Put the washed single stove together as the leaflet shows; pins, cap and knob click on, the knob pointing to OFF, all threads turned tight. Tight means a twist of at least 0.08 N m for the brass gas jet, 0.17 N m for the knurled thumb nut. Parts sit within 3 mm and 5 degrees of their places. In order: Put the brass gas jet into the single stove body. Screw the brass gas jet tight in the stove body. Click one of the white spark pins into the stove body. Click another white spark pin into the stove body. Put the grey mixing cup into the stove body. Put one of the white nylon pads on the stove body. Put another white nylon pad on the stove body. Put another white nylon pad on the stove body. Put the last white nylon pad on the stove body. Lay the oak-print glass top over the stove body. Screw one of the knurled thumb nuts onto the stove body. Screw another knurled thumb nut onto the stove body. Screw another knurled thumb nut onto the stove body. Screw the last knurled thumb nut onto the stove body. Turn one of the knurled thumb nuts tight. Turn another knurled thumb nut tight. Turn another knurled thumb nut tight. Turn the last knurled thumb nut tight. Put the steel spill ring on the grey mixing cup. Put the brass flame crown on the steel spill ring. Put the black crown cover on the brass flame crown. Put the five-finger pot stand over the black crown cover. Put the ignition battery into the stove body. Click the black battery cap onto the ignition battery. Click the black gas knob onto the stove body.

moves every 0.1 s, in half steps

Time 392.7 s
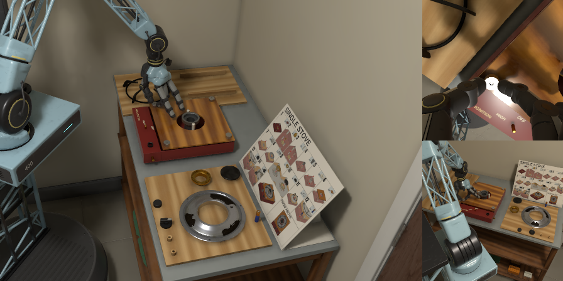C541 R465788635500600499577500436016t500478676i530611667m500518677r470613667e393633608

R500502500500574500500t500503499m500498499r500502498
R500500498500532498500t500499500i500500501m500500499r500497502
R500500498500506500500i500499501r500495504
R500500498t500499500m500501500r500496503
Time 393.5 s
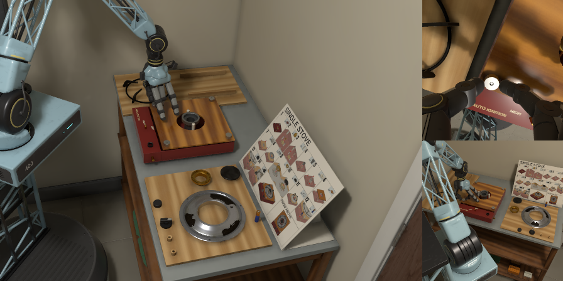C541 R465788635499600500560500420023t500475676i530610668m500521677r470608670e390634611

R500500500500478500500t500498500i500505497m500503500r500508494
R500500500500438498500i500509493m500503501r500511492e515490481
R502500500500410498500i500510492r500510492
R500500500500402500500i500508493r500509493
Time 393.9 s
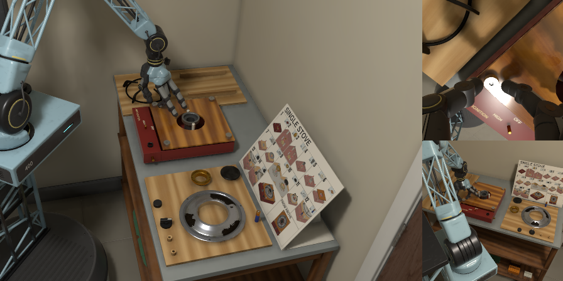C541 R465788635500600499591499458027t500473676i530619661m500523678r470616664e393632607

R500498500500402502500i500506495r500509492e531486465
R500498500500400500500i500504497m500501500r500505496
R498500500500398500500r500505496
R500500500500398502500r500505496
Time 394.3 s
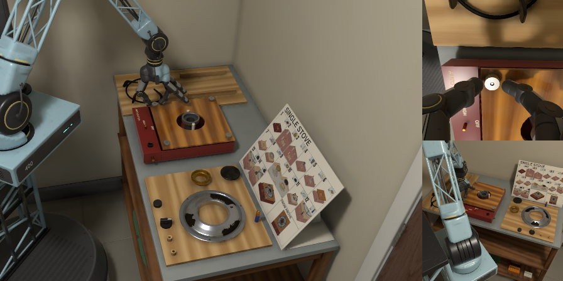C541 R465788635500600499594500534028t500473676i530625657m500524678r470622659e400630599

R500498500500398502500r500503497
R500498500500398500500e530494469
R500500500500398500500
R500500500500398500500
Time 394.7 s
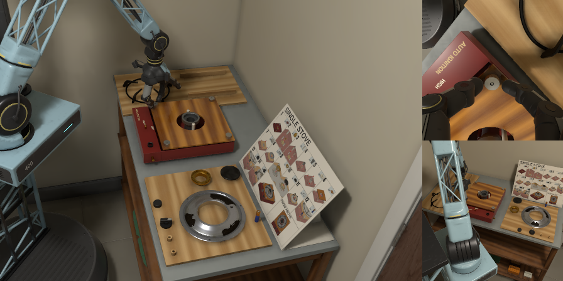C541 R465788636500600499542500591028t500473676i530625657m500524678r470624657e407628592

R500500498500398502500
R498498498500398502500
R500500500500398500500e528500469
R500500500500398500500
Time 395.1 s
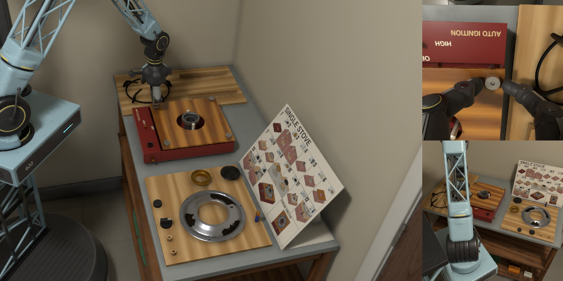C541 R465788636500600499466501594028t500473676i530625657m500524678r470625657e415628584

R498500498500398500500
R500500498500400500500
R500500498500400500500e532504471
R500502500500398502500
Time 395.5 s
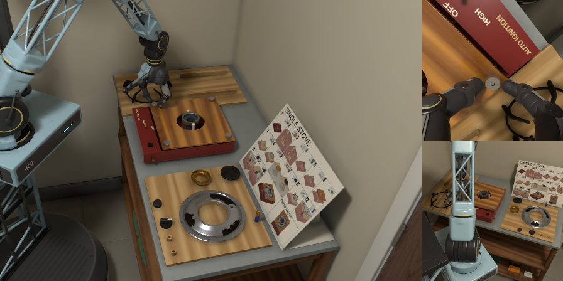C541 R465788635500600500410501543028t500473676i530625657m500524678r470625657e421628577

R500502498498398502500
R500502498500398500500
R500502500500412500500t500503500m500497500e526510472
R500500498500444500500t500505500m500495500
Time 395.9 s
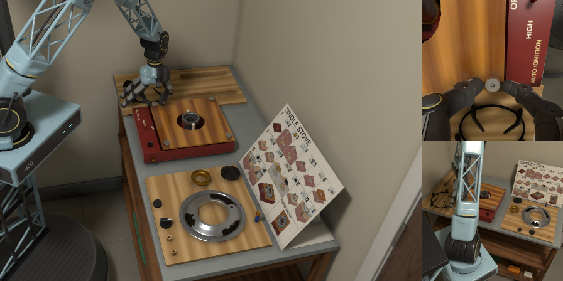C541 R465788635500600499403500474026t500475676i530625657m500523678r470625657e429630570

R500500500500490500500t500505500
R500500500500548500500t500505500m500495500
R498500500500586500500t500501500m500499500
R498500502500600500500t500504498i500498502m500492497r500498502
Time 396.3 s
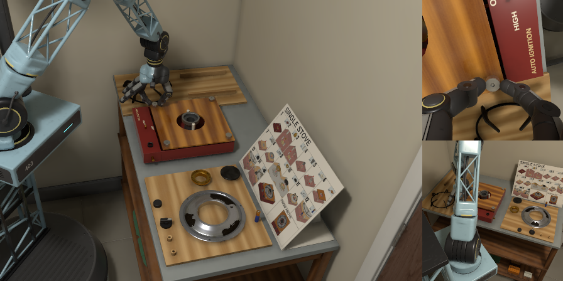C541 R465788635500600499401500514020t500477676i530625657m500521679r470625657e427630572

R500500500502602500500t500508497i500493506m500486495r500493506e463490538
R500500500500602500500t500511496m500482493r500493506
R500498500500602500500i500492506r500492506
R502500500500602498500t500509497i500492506m500487495r500492506
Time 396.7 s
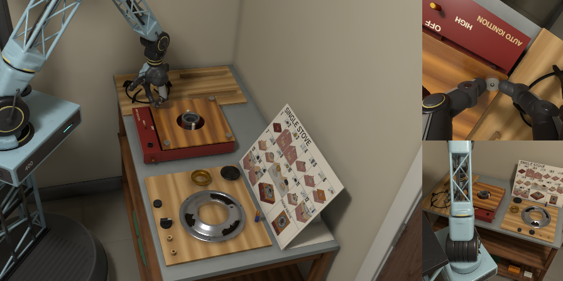C541 R465788635500600500440500580017t500479675i530616664m500519678r470616664e419628580

R502500500500604498500t500505499i500492506m500493498r500492506
R502500500500604500500t500504499i500493504r500492505
R502500500500604500500i500498501r500496502e465500536
R502500500500604500500
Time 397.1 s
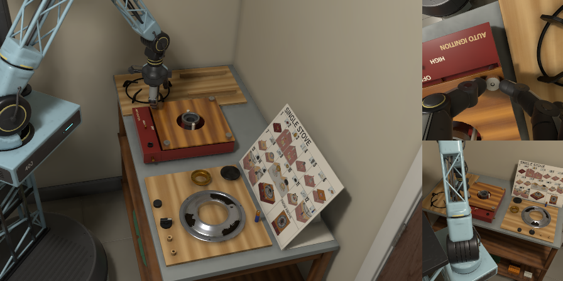C541 R465788636500600500515500599018t500479676i530609668m500520678r470608669e412628587

R502500500500604498500r500503498
R502502498500604498500
R500502498500604500500e465506538
R500502500500604500500i500501499r500502499
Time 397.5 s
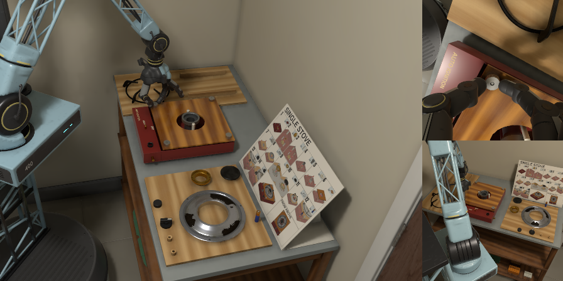C541 R465788635500600500582500558018t500478676i530610668m500519678r470611667e405629595

R500502500500602500500
R500502498500600498500
R500502498500600498500
R500502498500600500500e466514540
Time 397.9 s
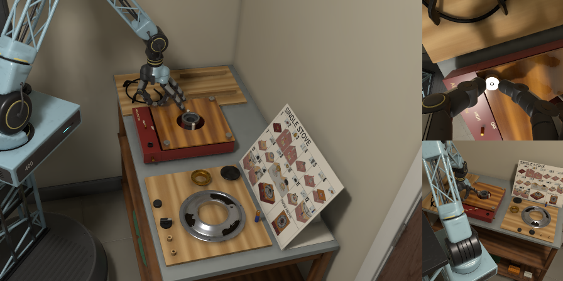C541 R465788635500600500599500484017t500478676i530611667m500519678r470612667e398630602

R500502498500598500500
R500502500500598500500
R500502500500596500500t500505498i500501500m500495498
R500498498500566500500t500502499m500498499
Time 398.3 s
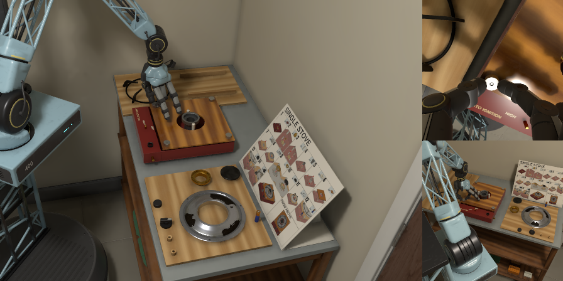C541 R465788635500600500564500423015t500479676i530612667m500517677r470612667e391634610

R500494498498522498500t500499500i500499500m500501500
R500494498498470500500t500498501m500502501e501496494
R500498500500424500500t500497501m500503501
R500500500500404500500t500495500i500506496m500505500r500505496
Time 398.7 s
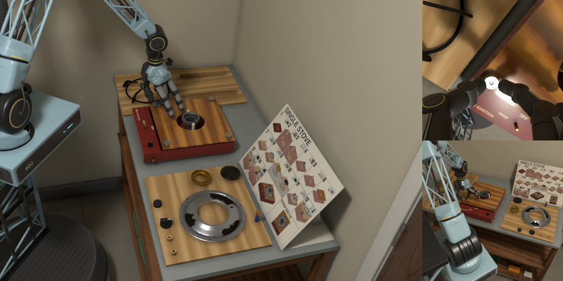C541 R465787635500600500585500447019t500477676i530611667m500519678r470612667e391633608

R500500500500400500500i500510493m500506500r500509494
R498500500500400500500i500511492r500510493e531488467
R500502500500400500500r500507494
R500502500500410502500i500505496r500504497
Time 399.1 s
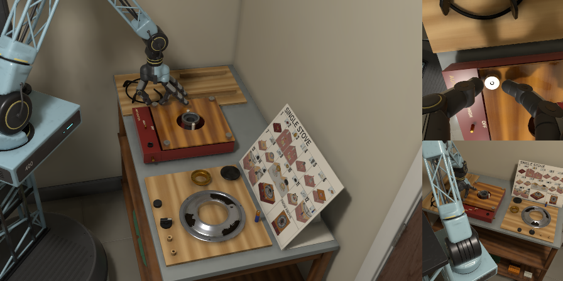C541 R465787635500600500598500520027t500474676i530622659m500524678r470621660e398630601

R502500500500442502500r500503497
R500500500500474500500r500503497
R498500500500492500500i500501499r500505496
hold
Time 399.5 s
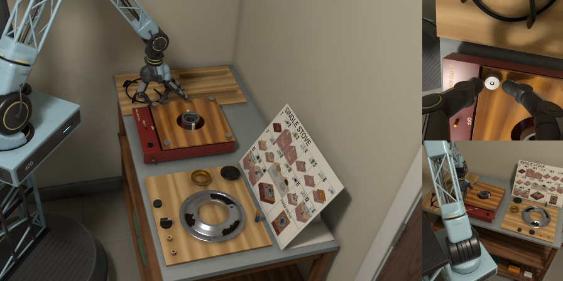C541 R465787635500600499592500539028t500474676i530624657m500525678r470623659e402629598

R500500500500500500500r500504496
Rr500501499
hold
R500498500
R500498500500502500500t500502500m500498500
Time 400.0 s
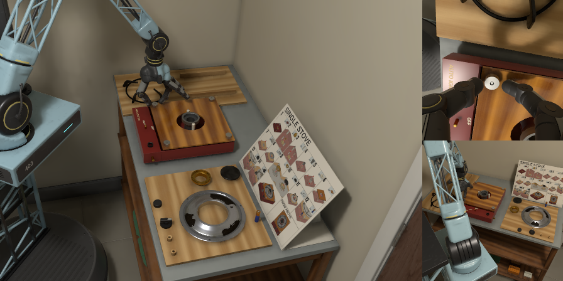C541 R465787636500600499592500539028t500474676i530624657m500525678r470625657e402629598

Rt500504500m500495500
Rt500504500
Rt500504500m500495500
Rt500504500m500495500
